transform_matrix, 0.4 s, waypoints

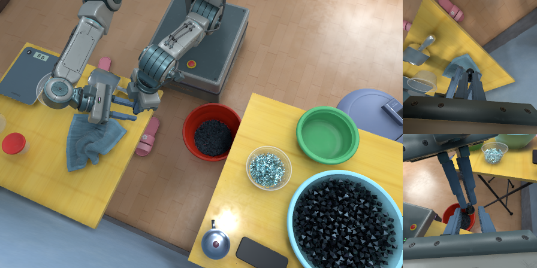R 662 73 151, -28 77 -58, 94 34 0, 32. L 653 89 176, 30 -36 -88, 77 64 0, 7. Camera 883 411 919, -28 -14 -95, -36 93 -3
right matrix: -0.196 0.940 -0.280 0.662 0.545 0.342 0.765 0.073 0.815 -0.003 -0.580 0.151; gripper: 0.032
left matrix: -0.567 0.766 0.303 0.653 0.675 0.643 -0.363 0.089 -0.473 -0.002 -0.881 0.176; gripper: 0.007

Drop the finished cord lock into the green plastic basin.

right matrix: -0.188 0.943 -0.273 0.662 0.538 0.331 0.775 0.073 0.821 -0.001 -0.570 0.151; gripper: 0.000
left matrix: -0.567 0.766 0.303 0.653 0.674 0.643 -0.363 0.089 -0.473 -0.002 -0.881 0.176; gripper: 0.005
